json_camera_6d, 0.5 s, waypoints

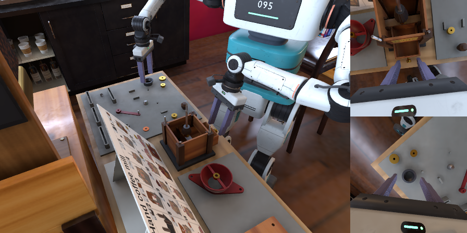R -143 -206 1170, 2 75 66, -32 64 -70, 82. L 158 38 879, -17 80 58, -45 -58 67, 57. Base. Camera 1455, -3 -75 -66
{"right": {"position": [-0.143, -0.206, 1.170], "rotation": [0.947, 0.197, -0.253, -0.320, 0.636, -0.703], "gripper": 0.082}, "left": {"position": [0.158, 0.038, 0.879], "rotation": [-0.874, 0.146, -0.463, -0.454, -0.583, 0.674], "gripper": 0.057}, "base": [0.000, 0.000, 0.000]}

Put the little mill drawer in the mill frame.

{"right": {"position": [-0.143, -0.206, 1.170], "rotation": [0.947, 0.197, -0.253, -0.320, 0.636, -0.703], "gripper": 0.082}, "left": {"position": [0.155, 0.038, 0.878], "rotation": [-0.875, 0.147, -0.461, -0.453, -0.583, 0.674], "gripper": 0.036}, "base": [0.000, 0.000, 0.000]}
